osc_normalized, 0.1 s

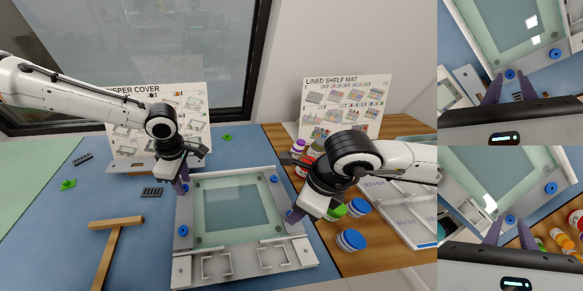R 316 -212 62, 0 -1 -100, 77 -63 0, 40. L 398 124 62, 0 0 -100, -99 15 0, 40. Base. Camera 151 2 498, 71 2 -71, 2 -100 0

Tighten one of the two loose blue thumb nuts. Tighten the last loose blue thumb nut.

[0.002, -0.001, -0.034, 0.000, 0.000, 0.000, 0.38, -0.001, 0.001, -0.030, 0.000, 0.000, 0.000, 0.37, 0.000, 0.000, 0.000]
